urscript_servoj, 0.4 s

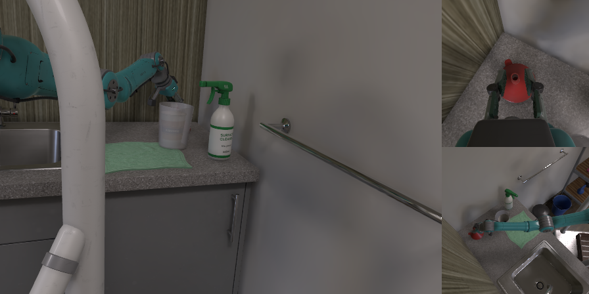R joints -11 69 34 -18 -64 26, 1266 114 1008, 66 -16 -73, -23 -97 0, 34. Camera -73 -598 1301, 90 34 -29, 38 -92 10
servoj([-0.1841, 1.1973, 0.5943, -0.3179, -1.1103, 0.4608])
rq_move(165)

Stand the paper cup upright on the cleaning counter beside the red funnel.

servoj([-0.1808, 1.0998, 0.9114, -0.2696, -1.3173, 0.3597])
